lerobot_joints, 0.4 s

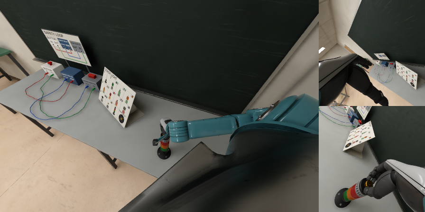R joints 4 53 -48 129 -2 -84 87, 315 -271 245, 1 1 -100, 90 -44 0, 19, tips 15 28 124, 24 61 125, 6 62 125. L joints 159 -24 -81 11 93 -107 38, 342 -66 979, 21 -1 -98, -98 0 -21, 96, tips 15 12 123, 21 -106 124, 4 -106 125. Torso joints 572. Base. Camera 75 -47 827, 52 -41 -75, -61 -79 0
{"right_j1.pos": 4.3, "right_j2.pos": 52.9, "right_j3.pos": -48.3, "right_j4.pos": 129.1, "right_j5.pos": -1.6, "right_j6.pos": -84.1, "right_j7.pos": 87.4, "right_grip.pos": 20, "right_thumb_x.pos": 14.9, "right_thumb_y.pos": 27.8, "right_thumb_z.pos": 124.3, "right_index_x.pos": 23.9, "right_index_y.pos": 61.1, "right_index_z.pos": 125.4, "right_middle_x.pos": 6.1, "right_middle_y.pos": 62.4, "right_middle_z.pos": 124.8, "left_j1.pos": 159.1, "left_j2.pos": -24.4, "left_j3.pos": -80.9, "left_j4.pos": 11.3, "left_j5.pos": 93.3, "left_j6.pos": -107.1, "left_j7.pos": 38.0, "left_grip.pos": 100, "left_thumb_x.pos": 15.2, "left_thumb_y.pos": 12.0, "left_thumb_z.pos": 123.1, "left_index_x.pos": 21.2, "left_index_y.pos": -105.7, "left_index_z.pos": 124.2, "left_middle_x.pos": 4.1, "left_middle_y.pos": -106.2, "left_middle_z.pos": 125.3, "t1.pos": 572.3, "forward.pos": 0.0, "left.pos": 0.0, "turn_left.pos": 0.0}

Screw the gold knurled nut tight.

{"right_j1.pos": 2.4, "right_j2.pos": 26.6, "right_j3.pos": -35.0, "right_j4.pos": 119.9, "right_j5.pos": -14.8, "right_j6.pos": -114.7, "right_j7.pos": 100.2, "right_grip.pos": 4, "right_thumb_x.pos": 15.0, "right_thumb_y.pos": 40.6, "right_thumb_z.pos": 120.6, "right_index_x.pos": 23.0, "right_index_y.pos": 56.6, "right_index_z.pos": 123.3, "right_middle_x.pos": 6.0, "right_middle_y.pos": 56.7, "right_middle_z.pos": 122.9, "left_j1.pos": 159.2, "left_j2.pos": -24.4, "left_j3.pos": -80.9, "left_j4.pos": 11.3, "left_j5.pos": 93.3, "left_j6.pos": -107.1, "left_j7.pos": 38.0, "left_grip.pos": 100, "left_thumb_x.pos": 15.2, "left_thumb_y.pos": 12.0, "left_thumb_z.pos": 123.1, "left_index_x.pos": 21.2, "left_index_y.pos": -105.7, "left_index_z.pos": 124.2, "left_middle_x.pos": 4.1, "left_middle_y.pos": -106.2, "left_middle_z.pos": 125.3, "t1.pos": 572.2, "forward.pos": -0.1, "left.pos": -0.1, "turn_left.pos": 0.0}
